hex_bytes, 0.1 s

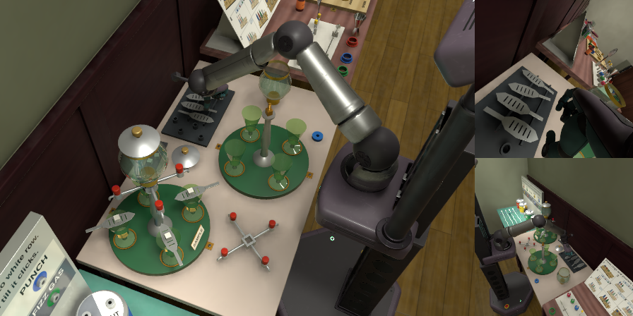R -66 1231 1141, 0 100 0, 35 0 93, 25, tips 16 19 106, 17 74 107, 6 44 74, -10 40 66, -21 39 60. Base. Camera 1335, 2 81 59, 100 -2 0

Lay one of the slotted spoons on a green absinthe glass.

88E90B8548067FC807BDC800800800800800800800800800800800800800800800800800800
